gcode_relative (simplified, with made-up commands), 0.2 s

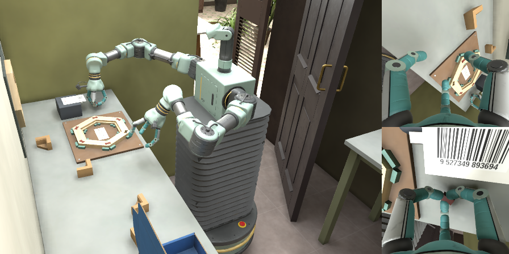R 561 -400 25, 9 18 -98, -42 -88 -21, 9, tips 0 -13 131, 10 5 133, -12 5 132. L 487 96 120, 57 -15 -81, 82 5 57, 83, tips 0 49 146, 43 -25 146, -43 -25 147. Base. Camera 900 1310 1013, -40 -74 -55, -89 45 5

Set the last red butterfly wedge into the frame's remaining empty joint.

T1 G91 G1 X0.6 Y0.1 Z4.9 A0.0 B0.0 C0.0 S0.0
T2 G91 G1 X0.0 Y0.0 Z0.0 A0.0 B0.0 C0.0 S82.3
